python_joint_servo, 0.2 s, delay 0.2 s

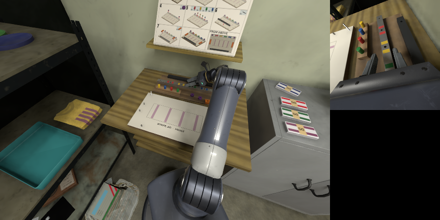R joints 38 65 45 58 82 72, 660 -226 52, 47 69 -54, 82 -57 0, 43. Torso joints 379. Base. Camera 16 130 601, 63 -18 -76, -28 -96 0
arm.servo_j([0.657, 1.132, 0.782, 1.010, 1.434, 1.254])
arm.gripper.move(0.043)
torso.move(0.379)
base.move(0.000, 0.000, 0.000)

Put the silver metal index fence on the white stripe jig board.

arm.servo_j([0.654, 1.166, 0.777, 1.014, 1.416, 1.231])
arm.gripper.move(0.042)
